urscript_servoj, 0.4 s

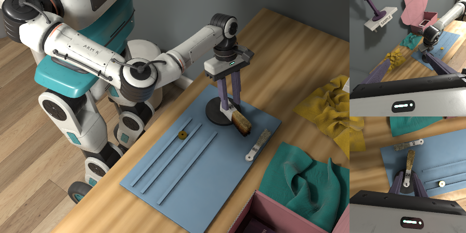R joints 74 0 -86 75 -123 94 104, 512 25 87, 25 -14 -96, -50 -87 0, 34. L joints 31 57 14 131 -91 92 -9, 438 252 387, 62 -51 -60, -73 -65 -21, 128. Torso joints 384. Camera 728 -759 1041, -29 54 -79, 89 46 0
servoj([1.2843, 0.0025, -1.4982, 1.3102, -2.1527, 1.6355, 1.8133]) # right
rq_move(187) # right
servoj([0.5439, 0.9877, 0.2367, 2.2789, -1.5872, 1.6031, -0.1495]) # left
rq_move(0) # left
set_torso([0.384])

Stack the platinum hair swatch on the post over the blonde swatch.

servoj([1.3418, 0.1576, -1.5051, 1.3914, -2.1050, 1.4788, 1.3206]) # right
servoj([0.5431, 0.9875, 0.2377, 2.2785, -1.5870, 1.6033, -0.1503]) # left
